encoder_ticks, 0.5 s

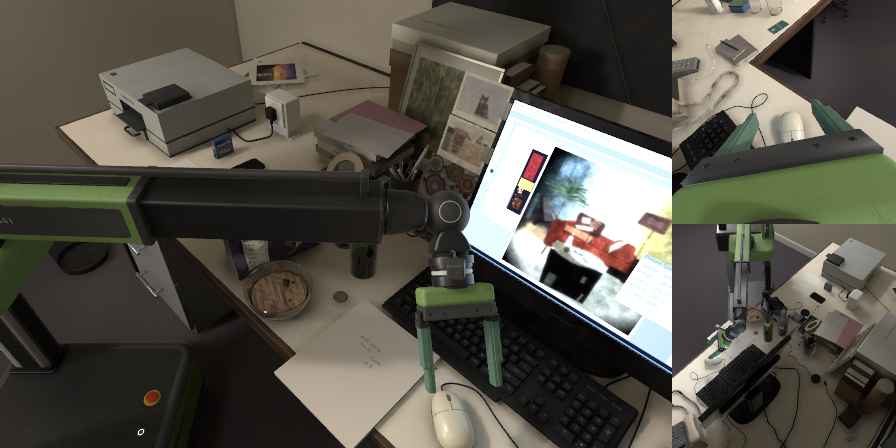R joints 3 347 -47 -83 -96, 937 -228 129, 8 -73 -68, -99 -11 0, 90. Torso joints 544. Camera 751 -583 766, -1 75 -66, 100 1 -1
2079,347,1517,1099,954,90,544

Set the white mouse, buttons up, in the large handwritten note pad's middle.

2079,347,1515,1099,954,90,486
